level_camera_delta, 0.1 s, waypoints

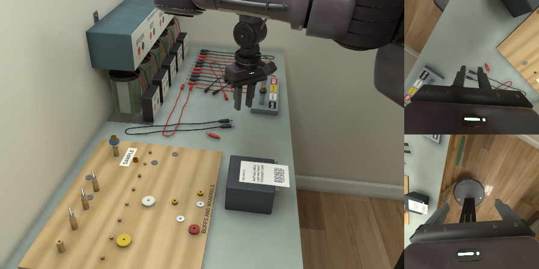R 461 313 857, 0 100 0, 95 0 30, 110. L 123 513 880, -1 100 0, -89 0 -46, 27. Base. Camera 635, 1 58 82, 100 -1 0

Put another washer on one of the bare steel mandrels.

R501500500500500500500 L486498474500481500500 B500500500
